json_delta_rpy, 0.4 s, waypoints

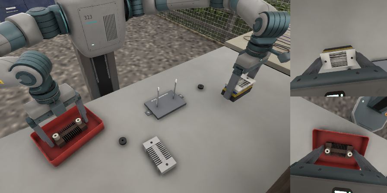R 499 -323 28, 0 0 -100, -26 97 0, 123. L 726 300 67, 0 0 -100, -2 -100 0, 110. Base. Camera 927 -278 512, -60 39 -70, 56 83 -1

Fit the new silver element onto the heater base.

{"right": {"position": {"x": 35.7, "y": 31.9, "z": 55.5}, "rotation": {"roll": 0.1, "pitch": 0.0, "yaw": -15.6}}, "left": {"position": {"x": -0.2, "y": 0.1, "z": 0.9}, "rotation": {"roll": -0.1, "pitch": -0.1, "yaw": 0.0}, "grip": 0.78}}
